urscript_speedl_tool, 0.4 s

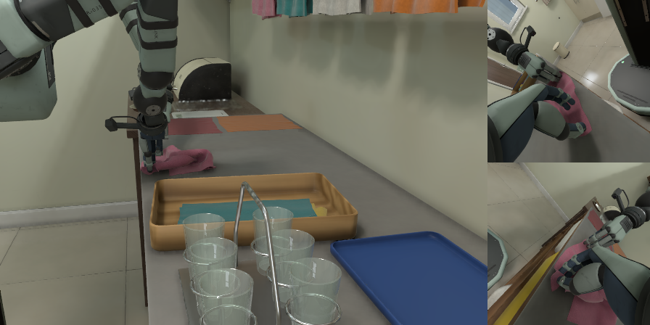R -222 330 1040, 0 100 -1, -17 1 99, 2, tips 13 32 104, 20 46 105, 5 46 105, -8 34 54. L -231 319 1195, 1 100 -1, -9 1 100, 35, tips 13 -15 104, 20 -63 106, 5 -63 105, -9 -34 55. Base. Camera 342, 0 29 96, 100 0 0

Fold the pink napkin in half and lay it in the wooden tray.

speedl(in_tool([0.000, 0.000, 0.000, 0.00, 0.00, 0.00]), a=5) # right
rq_move(250) # right
set_thumb([0.000, 0.000, 0.000]) # right
set_index([0.000, 0.000, 0.000]) # right
set_middle([0.000, 0.000, 0.000]) # right
set_ring([0.000, 0.000, 0.000]) # right
speedl(in_tool([0.000, -0.002, 0.011, 0.00, 0.00, 0.00]), a=5) # left
rq_move(143) # left
set_thumb([0.000, 0.000, 0.000]) # left
set_index([0.000, 0.000, 0.000]) # left
set_middle([0.000, 0.000, 0.000]) # left
set_ring([0.000, 0.000, 0.000]) # left
set_base([0.000, 0.000, 0.000])
